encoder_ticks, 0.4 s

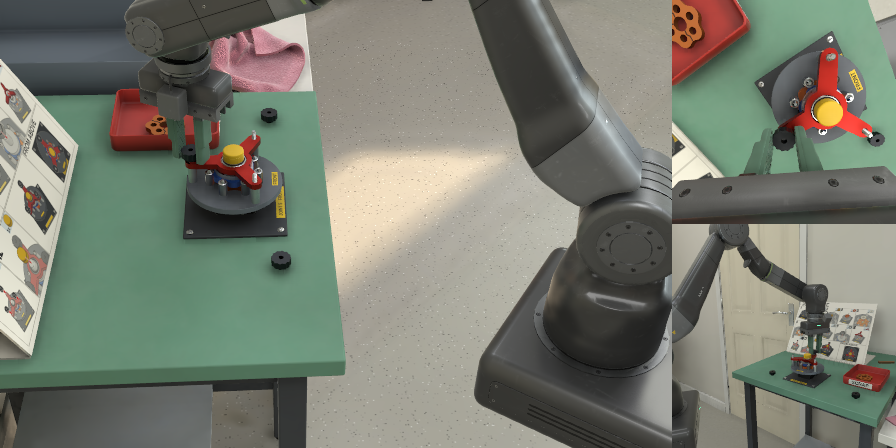R joints -16 43 72 0 65 97, 619 95 936, 0 0 -100, -99 -15 0, 25. Torso joints 432. Base. Camera -82 912 1705, 38 -66 -64, -85 -52 3
1863,2539,2870,2048,2782,3156,25,432,0,0,2048

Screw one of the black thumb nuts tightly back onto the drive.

1862,2539,2870,2048,2783,3772,40,432,0,0,2048
